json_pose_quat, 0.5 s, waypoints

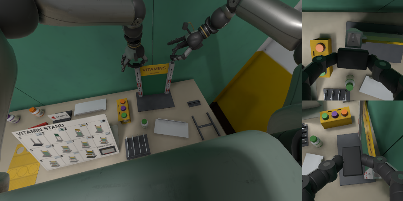R 604 -259 404, 8 69 -72, 99 -12 0, 18, tips 0 -20 143, 23 89 140, 0 16 146, -23 81 144. L 642 -53 352, 24 1 -97, -7 -100 -2, 34, tips 0 26 145, 23 -77 145, 0 -25 147, -23 -77 145. Base. Camera 124 -19 785, 52 -12 -84, -23 -97 0
{"right": {"position": [0.604, -0.259, 0.404], "rotation": [0.251, -0.695, -0.612, -0.281], "gripper": 0.018, "thumb": [0.000, -0.020, 0.143], "index": [0.023, 0.089, 0.140], "middle": [0.000, 0.016, 0.146], "ring": [-0.023, 0.081, 0.144]}, "left": {"position": [0.642, -0.053, 0.352], "rotation": [0.007, -0.992, 0.037, -0.121], "gripper": 0.034, "thumb": [0.000, 0.026, 0.145], "index": [0.023, -0.077, 0.145], "middle": [0.000, -0.025, 0.147], "ring": [-0.023, -0.077, 0.145]}, "base": [0.000, 0.000, 0.000]}

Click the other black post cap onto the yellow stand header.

{"right": {"rotation": [0.247, -0.697, -0.612, -0.279], "gripper": 0.003, "thumb": [0.000, 0.014, 0.125], "index": [0.023, 0.090, 0.140], "middle": [0.000, -0.034, 0.105]}, "left": {"position": [0.663, -0.054, 0.342], "rotation": [0.004, -0.992, 0.037, -0.122], "gripper": 0.018, "thumb": [0.000, 0.006, 0.138], "middle": [0.000, 0.003, 0.135], "ring": [-0.023, -0.077, 0.146]}}
